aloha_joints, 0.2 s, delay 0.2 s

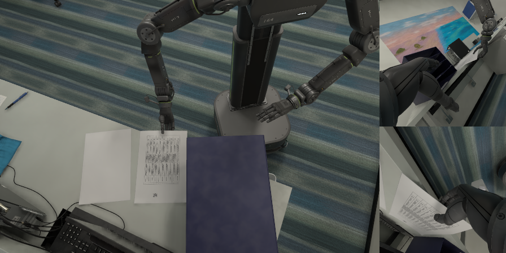R joints -30 61 -39 74 -94 -36 -11, 263 -527 -2, 99 -16 0, 0 -1 -100, 22, tips 13 22 105, 18 56 105, 3 57 105, -11 57 102, -23 59 92. L joints 18 30 -80 87 16 20 8, 312 -78 55, 23 -68 -70, -22 66 -72, 81, tips 13 11 103, 19 -107 95, 3 -111 99, -12 -107 94, -28 -96 80. Torso joints 819. Camera 853 -400 1181, -45 0 -89, 17 98 -9
[0.312, 0.517, -1.399, 1.521, 0.281, 0.350, 0.143, 1.00, 0.013, 0.011, 0.103, 0.019, -0.107, 0.095, 0.003, -0.111, 0.099, -0.012, -0.107, 0.094, -0.028, -0.096, 0.080, -0.524, 1.071, -0.676, 1.294, -1.647, -0.620, -0.185, 0.27, 0.013, 0.022, 0.105, 0.018, 0.056, 0.105, 0.003, 0.057, 0.105, -0.011, 0.057, 0.102, -0.023, 0.059, 0.092, 0.819]

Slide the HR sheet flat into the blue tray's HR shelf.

[0.312, 0.518, -1.399, 1.522, 0.281, 0.351, 0.144, 1.00, 0.013, 0.010, 0.103, 0.019, -0.107, 0.095, 0.003, -0.110, 0.099, -0.012, -0.108, 0.094, -0.028, -0.096, 0.080, -0.521, 1.075, -0.673, 1.297, -1.642, -0.611, -0.189, 0.22, 0.013, 0.026, 0.105, 0.018, 0.054, 0.105, 0.003, 0.054, 0.105, -0.011, 0.054, 0.102, -0.023, 0.056, 0.092, 0.819]
